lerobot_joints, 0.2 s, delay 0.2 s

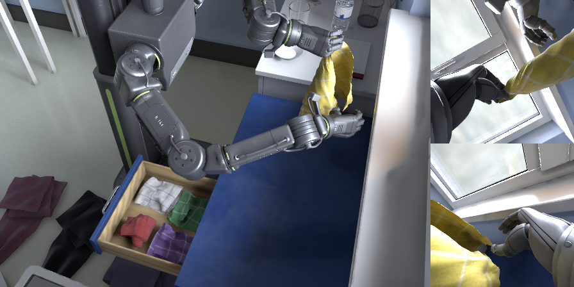R joints 68 41 -52 79 97 -44 44, 663 -120 371, 0 90 -44, 100 0 0, 34, tips 12 16 104, 17 63 105, 4 63 105, -11 63 102, -23 65 91. L joints 134 -10 -112 71 64 -81 18, 595 -66 545, 58 76 -31, -80 60 0, 0, tips 12 -36 105, 17 -44 106, 2 -40 107, -10 -38 102, -23 -40 91. Torso joints 566. Base. Camera 606 -992 1217, -23 60 -77, 95 32 -3
{"right_j1.pos": 67.9, "right_j2.pos": 40.9, "right_j3.pos": -52.1, "right_j4.pos": 79.0, "right_j5.pos": 97.4, "right_j6.pos": -43.9, "right_j7.pos": 44.1, "right_grip.pos": 42, "right_thumb_x.pos": 12.4, "right_thumb_y.pos": 15.9, "right_thumb_z.pos": 104.5, "right_index_x.pos": 17.4, "right_index_y.pos": 62.7, "right_index_z.pos": 105.3, "right_middle_x.pos": 3.5, "right_middle_y.pos": 62.6, "right_middle_z.pos": 105.2, "right_ring_x.pos": -10.6, "right_ring_y.pos": 62.9, "right_ring_z.pos": 102.1, "right_little_x.pos": -22.8, "right_little_y.pos": 64.9, "right_little_z.pos": 91.3, "left_j1.pos": 134.1, "left_j2.pos": -10.5, "left_j3.pos": -112.4, "left_j4.pos": 71.1, "left_j5.pos": 64.4, "left_j6.pos": -81.0, "left_j7.pos": 17.8, "left_grip.pos": 0, "left_thumb_x.pos": 11.8, "left_thumb_y.pos": -36.0, "left_thumb_z.pos": 105.5, "left_index_x.pos": 16.6, "left_index_y.pos": -43.7, "left_index_z.pos": 105.9, "left_middle_x.pos": 2.4, "left_middle_y.pos": -40.2, "left_middle_z.pos": 106.7, "left_ring_x.pos": -10.4, "left_ring_y.pos": -38.3, "left_ring_z.pos": 101.7, "left_little_x.pos": -22.8, "left_little_y.pos": -40.2, "left_little_z.pos": 91.5, "t1.pos": 566.0, "forward.pos": 0.0, "left.pos": 0.0, "turn_left.pos": 0.0}

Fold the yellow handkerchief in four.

{"right_j1.pos": 67.5, "right_j2.pos": 38.7, "right_j3.pos": -55.5, "right_j4.pos": 80.6, "right_j5.pos": 93.5, "right_j6.pos": -39.7, "right_j7.pos": 48.3, "right_grip.pos": 43, "right_thumb_x.pos": 12.2, "right_thumb_y.pos": 15.6, "right_thumb_z.pos": 104.6, "right_index_x.pos": 17.2, "right_index_y.pos": 63.0, "right_index_z.pos": 105.4, "right_middle_x.pos": 3.6, "right_middle_y.pos": 62.5, "right_middle_z.pos": 105.1, "right_ring_x.pos": -10.2, "right_ring_y.pos": 62.1, "right_ring_z.pos": 102.1, "right_little_x.pos": -22.7, "right_little_y.pos": 65.0, "right_little_z.pos": 91.2, "left_j1.pos": 134.1, "left_j2.pos": -10.5, "left_j3.pos": -112.4, "left_j4.pos": 71.1, "left_j5.pos": 64.4, "left_j6.pos": -81.0, "left_j7.pos": 17.9, "left_grip.pos": 0, "left_thumb_x.pos": 15.2, "left_thumb_y.pos": -61.0, "left_thumb_z.pos": 94.9, "left_index_x.pos": 16.3, "left_index_y.pos": -28.7, "left_index_z.pos": 99.7, "left_middle_x.pos": 4.1, "left_middle_y.pos": -31.8, "left_middle_z.pos": 102.0, "left_ring_x.pos": -10.4, "left_ring_y.pos": -38.3, "left_ring_z.pos": 101.8, "left_little_x.pos": -22.7, "left_little_y.pos": -40.1, "left_little_z.pos": 91.5, "t1.pos": 566.3, "forward.pos": -0.2, "left.pos": -0.1, "turn_left.pos": 0.0}
